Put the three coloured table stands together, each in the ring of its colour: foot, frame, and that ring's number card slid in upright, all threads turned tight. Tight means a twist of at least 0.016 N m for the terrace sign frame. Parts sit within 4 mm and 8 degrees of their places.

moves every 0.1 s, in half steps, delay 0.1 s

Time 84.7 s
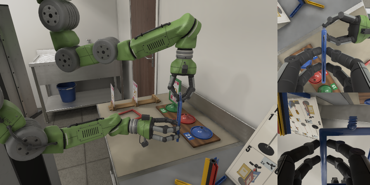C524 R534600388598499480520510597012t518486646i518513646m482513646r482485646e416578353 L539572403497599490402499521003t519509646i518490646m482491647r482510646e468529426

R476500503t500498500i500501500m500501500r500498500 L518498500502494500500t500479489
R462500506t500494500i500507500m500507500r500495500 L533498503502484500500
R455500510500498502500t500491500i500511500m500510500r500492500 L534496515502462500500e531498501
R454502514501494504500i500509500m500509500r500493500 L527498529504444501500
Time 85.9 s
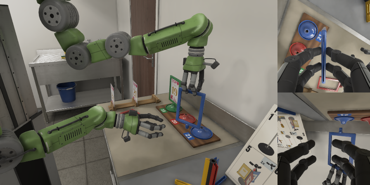C524 R519603400597523506492508599033t518476646i518524646m482524647r482476646e404580342 L556572419499600498436498423003t519509646i518490646m482491647r482510646e480524429

R490504521504478520500e495500495 L535502519502432500500e536496506
R490504521504478520500e498500498 L536502516500432500500e538490506
R490506519504480518500e498498498 L538504514500430498500e538488506
R491504516503482516500e500498498 L540504514502432498500e536488504
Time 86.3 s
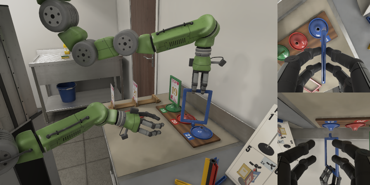C524 R518604404592535520478503597033t518476646i518524646m482524647r482476646e402580341 L563573423499600499476499403003t519509646i518490646m482491647r482510646e487522430

R494502512502488510500 L540504514502432498500e538484504
Re502498502 L538504512500434498500e538486504
L529508510500446498500e530492504
L520510506500462498500
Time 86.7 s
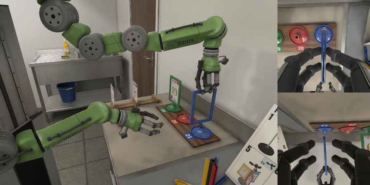C524 R517605407587541528469500595033t518476646i518524646m482524647r482476646e402580341 L573575426499600499531499405003t519509646i518490646m482491647r482510646e495519431

L509508502500482498500
L500500500502494498500
hold
L495496497
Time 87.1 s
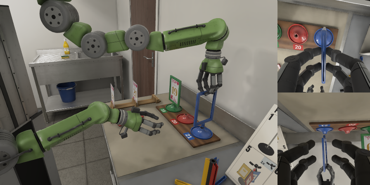C524 R517605407587541528469500595033t518476646i518524646m482524647r482476646e402580341 L575576427500600500544500410003t519509646i518490646m482491647r482510646e498518432

hold
hold
L496500501
L495502505
L493502506
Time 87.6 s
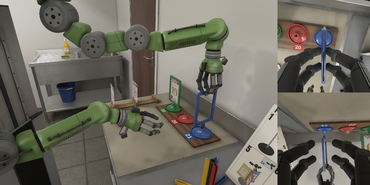C524 R517605407587541528469500595033t518476646i518524646m482524647r482476646e402580341 L575577427501600500543500410003t519509646i518490646m482491647r482510646e497518432

L494502501
hold
hold
hold
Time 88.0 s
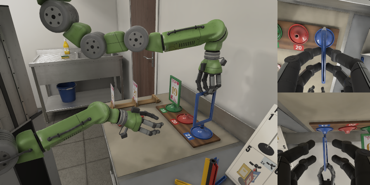C524 R517605407587541528469500595033t518476646i518524646m482524647r482476646e402580341 L575577428500600500543500410003t519509646i518490646m482491647r482510646e497519432

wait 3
Li500531480r500470482
hold
hold
L496498499
L496502499
L496504499
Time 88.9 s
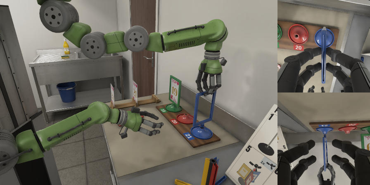C524 R517605407587541528469500595033t518476646i518524646m482524647r482476646e402580341 L575578428500600500543500410003t519509646i518490646m482491647r482510646e497519432

L496506499
L496506499
L496506499
L496504499
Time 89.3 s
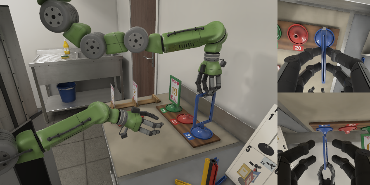C524 R517605407587541528469500595033t518476646i518524646m482524647r482476646e402580341 L575579428501600500543499410003t519509646i518490646m482491647r482510646e497520432

hold
hold
L498502500500530500500
L498502500500562500500
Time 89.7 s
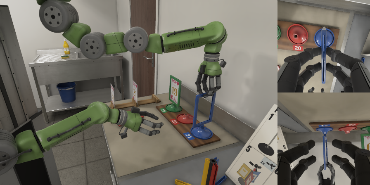C524 R517605407587541528469500595033t518476646i518524646m482524647r482476646e402580341 L575579428501600500541499409003t519509646i518490646m482491646r482510646e497520432

L496502499500586500500
Re502498502 L495502497500602500500e506518499
L497502497500612500500
L498502498502614500500
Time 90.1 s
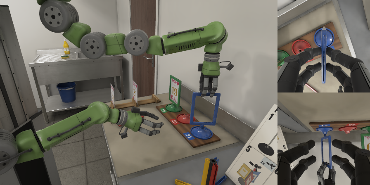C524 R517605407587541528469500595033t518476646i518524646m482524647r482476646e402580341 L575579428500600499476499403003t519509646i518490646m482491646r482510646e497523432

L496502499502614500500
Re500498502 L495502497500612502500e506516499
L497502497500612502500
L498502498500614500500
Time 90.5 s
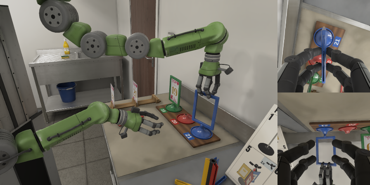C524 R517605407587541528469500595033t518476646i518524646m482524647r482476646e402580341 L575580427500600500418500443003t519509646i518490646m482491647r482510646e498526432

L498502498500614500500
L496502499500612500500
L496502499500612500500
L496502501500612500500
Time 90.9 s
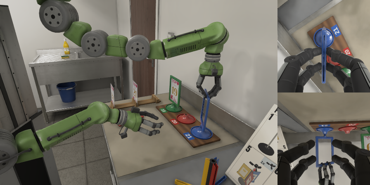C524 R517605407587541528469500595033t518476646i518524646m482524647r482476646e402580341 L575580427500600500406500533003t519509646i518490646m482491646r482510646e499528432

L498502500500614500500
L498502500500614500500
L498502500500612500500
L496502499500612500500
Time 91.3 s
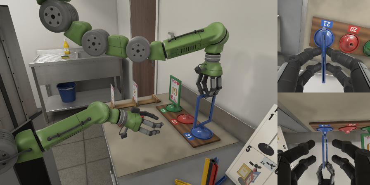C524 R517605407587541528469500595033t518476646i518524646m482524647r482476646e402580341 L575580427500600499461500592003t519509646i518490646m482491647r482510646e499530432

L496502499500614500500
L498502498500614500500
L498502500500612498500
L496502499500612498500
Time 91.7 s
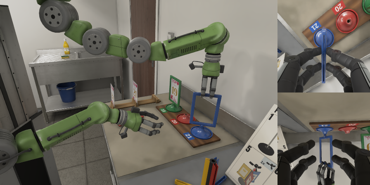C524 R517605407587541528469500595033t518476646i518524646m482524647r482476646e402580341 L575580427499600500543501590003t519509646i518490646m482491647r482510646e499530432

L496502499500614498500
L498502498500614500500
L498502498500612500500
L498502498500612500500
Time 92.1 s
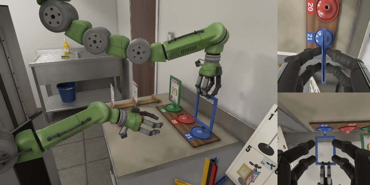C524 R517605407587541528469500595033t518476646i518524646m482524647r482476646e402580341 L575580427499600500592501539003t519509646i518490646m482491647r482510646e499532432

L496502499500614498500
L496502499500610498500
L498502498500594500500
L498502498500572500500
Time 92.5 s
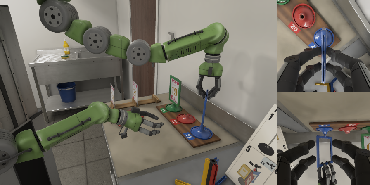C524 R517605407587541528469500595033t518476646i518524646m482524647r482476646e402580341 L575580427500600500587500451003t519509646i518490646m482491646r482510646e499533432

L498502498500542500500
hold
hold
hold
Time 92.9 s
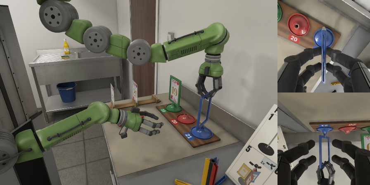C524 R517605407587541528469500595033t518476646i518524646m482524647r482476646e402580341 L575580427500600500571500430003t519509646i518490646m482491647r482510646e499532431

L496500499t500489495i500517492m500517492r500484493
Lt500499500i500501500m500501500r500499500
L496498501t500501500i500499500m500499500r500501500
L496496501t500502500i500499500m500499500r500501500
L496488499500494500500t500502499i500499499m500499499r500501499
L498478498500486500500t500502499i500498499m500498499r500502499
L498466498500466500500t500508500i500492500m500490500r500509500
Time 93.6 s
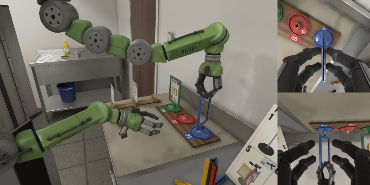C524 R517605407587541528469500595033t518476646i518524646m482524647r482476646e402580341 L575580427500600500572500430008t519512646i518488647m482488647r482512647e499532432

R496498499e502498502 L496464499500440500500t500510501i500490501m500489500r500510500e508488500
Re502502502 L496476499500414500500
L496490499500396500500i500496500m500496500r500504500
L496496499500388500500
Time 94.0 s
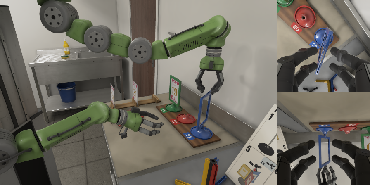C524 R517605407587541528469500595033t518476646i518524646m482524647r482476646e402580340 L575574427500600500590500457025t519520647i518480647m482479647r482520646e501531432

L496498499500386500500
L496500499500384500500
L496498499500384500500
L496498499500386500500
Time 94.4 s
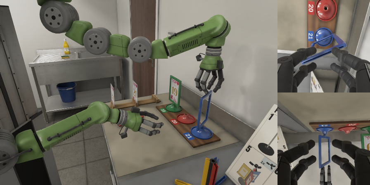C524 R517605407587541528469500595033t518476646i518524646m482524647r482476646e402580341 L575574427500600500588500548029t519522647i518478646m482477647r482523646e500530432

L496496499500386500500
Re502498502 L496498499500386502500e502492500
L496498499500386502500
L498496498500386500500
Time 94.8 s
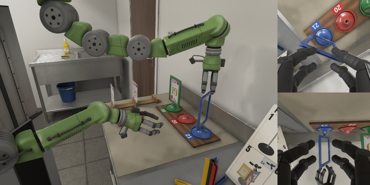C524 R517605407587541528469500595033t518476646i518524646m482524647r482476646e402580341 L575574427500600500522500598029t519522647i518478646m482477647r482523646e500528432

L496498499502386500500
L496498499502386500500
L495498497500386500500
L496498499500386500500e498486500
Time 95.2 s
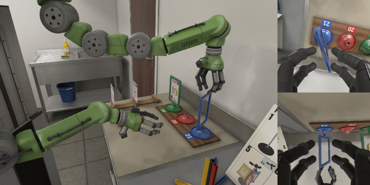C524 R517605407587541528469500595033t518476646i518524646m482524647r482476646e402580340 L575574427500600500441499581029t519522647i518478646m482477647r482523646e499525432

L498498498500386500500
L498498498500386500500
L496496499500386500500e498486500
L496498499500386500500
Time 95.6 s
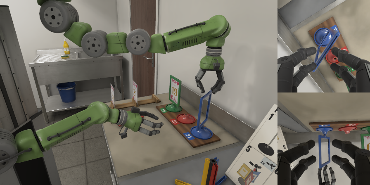C524 R517605407587541528469500595033t518476646i518524646m482524647r482476646e402579341 L575574427499600500400499509029t519522647i518478646m482477647r482523646e499522432

L496498499500386500500
L496498499502386500500
L496498499502386500500e498486498
L498498498502386500500e500498500
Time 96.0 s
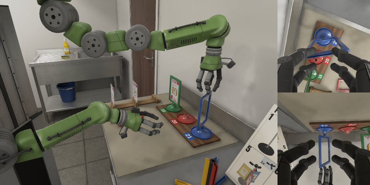C524 R517605407587541528469500595033t518476646i518524646m482524647r482476646e402579340 L575574427499600500420499439029t519522647i518478646m482477647r482523646e498518432

L498498498500386500500e500502500
L498496498500386500500e500498500
L496498499500388500500
L496498499502404500500e498494500
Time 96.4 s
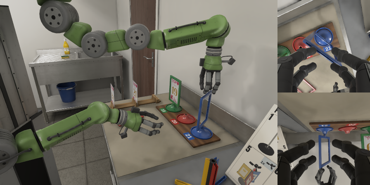C524 R517605407587541528469500595033t518476646i518524646m482524647r482476646e402579340 L575574427499600500504500400029t519522647i518477646m482477647r482523646e498517432

L496498499502426500500e500502500
L496498499500458500500
hold
hold
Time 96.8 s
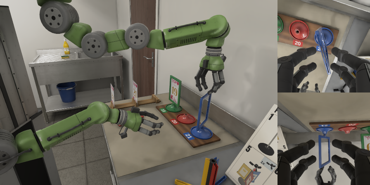C524 R517605407587541528469500595033t518476646i518524646m482524647r482476646e402580340 L575574427500600500554500416029t519522647i518478646m482477647r482523646e498517432

hold
L496514499t500495500i500505500m500505500r500496500
L495528497
L496530499t500495500m500505500r500495500
